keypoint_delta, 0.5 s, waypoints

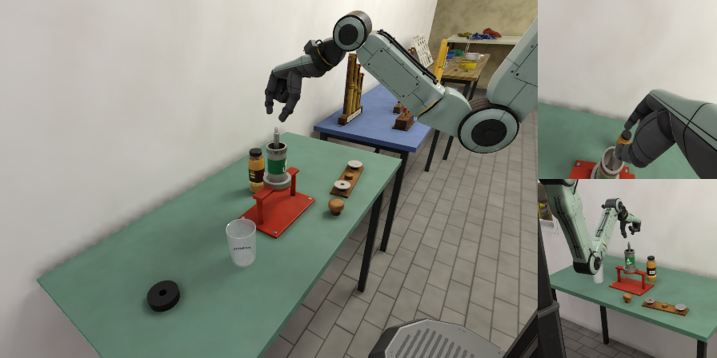R 12 253 767, -33 94 -9, -61 -14 78, 18, tips 20 30 148, 20 82 150, 8 52 90, -13 48 80. Camera 1401, -2 52 86, 100 3 0

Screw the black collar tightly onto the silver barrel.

R500500500557513427443487572t500458500i509543499m498567560r500500500
